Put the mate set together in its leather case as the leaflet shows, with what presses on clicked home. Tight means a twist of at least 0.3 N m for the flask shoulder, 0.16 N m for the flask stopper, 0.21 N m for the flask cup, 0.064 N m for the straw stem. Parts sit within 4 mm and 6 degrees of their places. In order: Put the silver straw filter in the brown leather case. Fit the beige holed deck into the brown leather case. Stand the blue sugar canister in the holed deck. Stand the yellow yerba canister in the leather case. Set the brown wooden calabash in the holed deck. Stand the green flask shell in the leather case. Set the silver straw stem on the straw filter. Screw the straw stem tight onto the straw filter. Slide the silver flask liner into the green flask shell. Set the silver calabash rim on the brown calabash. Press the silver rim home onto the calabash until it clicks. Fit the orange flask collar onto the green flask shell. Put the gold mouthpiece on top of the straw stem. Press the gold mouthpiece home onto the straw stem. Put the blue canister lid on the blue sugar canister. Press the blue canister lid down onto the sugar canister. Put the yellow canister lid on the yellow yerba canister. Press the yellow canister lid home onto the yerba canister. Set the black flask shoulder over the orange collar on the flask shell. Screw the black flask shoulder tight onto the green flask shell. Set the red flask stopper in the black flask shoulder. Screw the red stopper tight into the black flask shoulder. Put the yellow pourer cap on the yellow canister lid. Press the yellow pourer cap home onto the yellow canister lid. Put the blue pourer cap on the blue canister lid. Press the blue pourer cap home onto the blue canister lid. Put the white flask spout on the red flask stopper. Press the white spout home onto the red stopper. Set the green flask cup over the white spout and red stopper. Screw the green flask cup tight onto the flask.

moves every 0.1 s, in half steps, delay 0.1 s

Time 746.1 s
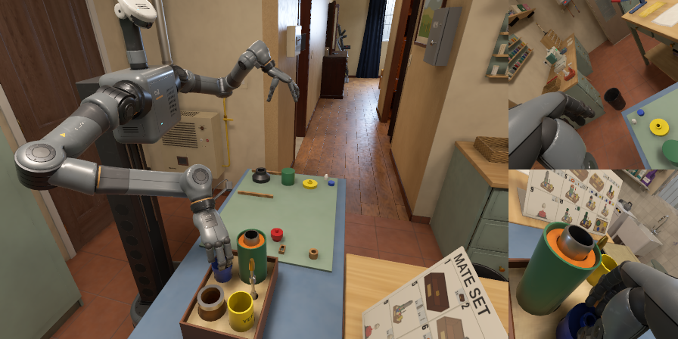C527 R470636382502600496540496409026t517525624i525569625m506567625r487540567e373566386 L525572549499600499401500512096t517513622i529394623m506393625r482393621e454569615

R498514499t501494500i500502500m500504500
R498506499t501492500i500503500m500506500
R498494499
R498474499m500505501
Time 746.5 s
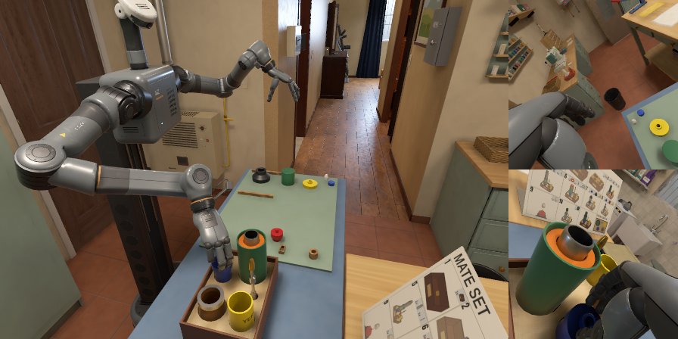C527 R470635382502600497540496409035t518519624i526571625m506572624r487540567e372566386 L526572549499600499401499512096t517513622i529394623m506393625r482393621e454569615

R500452500t499500500m500501500
R502430505t499503500m500499500e498468495
R508418512t499504500m500498500e501468494
R515422520e516478494
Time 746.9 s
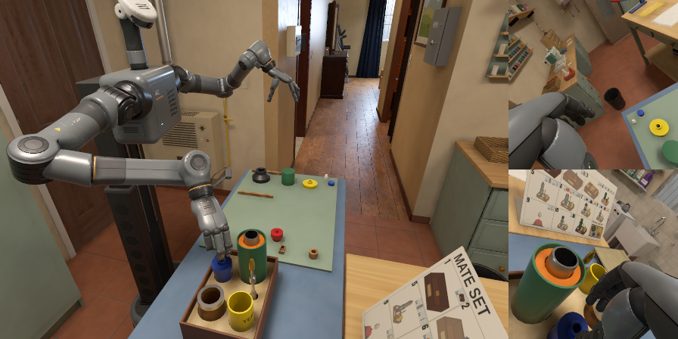C527 R470621383502600496540496409035t517520624i526572625m506572625r487540567e372560385 L525572549499600499401499512096t517513622i529394623m506393625r482393621e454569615

R525432527499498502500t499498500i500504500m500503500e526482492
R537446539499490502500t500491500i501509500m500509500e535478490
R548460550500480500500t500486500i501514500m500514500e546474490
R560476567502474501500t500483500i502516500m500516500e563480491
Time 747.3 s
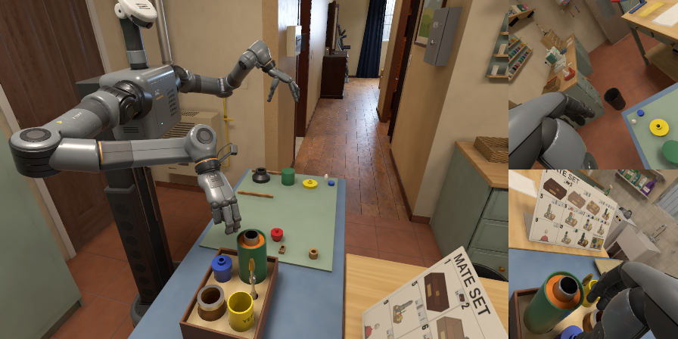C527 R477610390502600496545496411045t517516624i526578625m506578625r487540567e377557384 L526572549499600499401499512096t517513622i529394623m506393625r482393621e454569615

R570490578502472501500t500485499i501514500m500514500e575508495
R578500584500472500500
R584510591502472501500
R587512599503470499500
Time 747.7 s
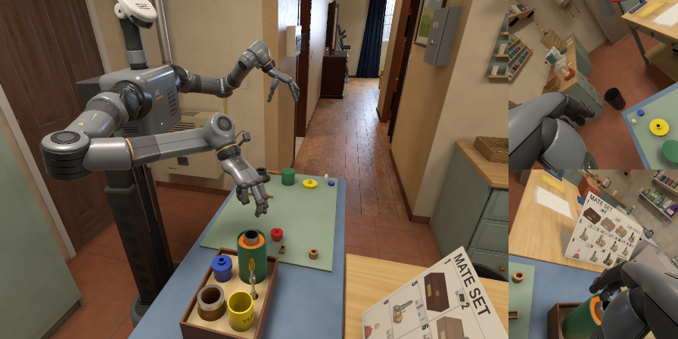C527 R494609409501600497565497424078t517499623i528594625m506594625r487540567e398563384 L526572549499600499401499512096t517513622i529394623m506393625r482393621e454569615

R586512601503470499500
R583512602501470498500
R579516602501470498500
R576520603503470499500e583530549
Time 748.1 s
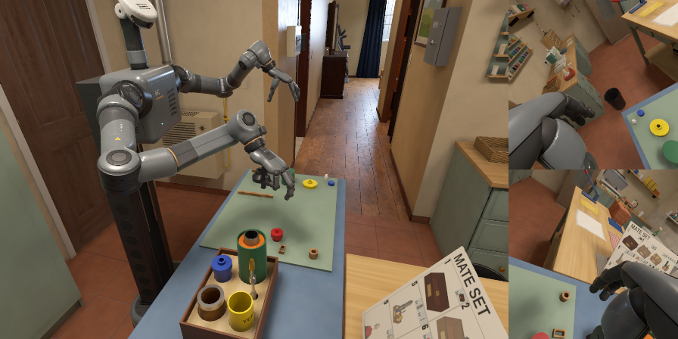C527 R513612432502600498580497441079t517499623i528594625m506595625r487540567e420575393 L526572549499600500401499512096t517513622i529394623m506393625r482393621e454569615

R574522604503470499500e579522553
R569524604502470501500e573520557
R564528606502468501500e567518561
R560532609501468498500e560516562
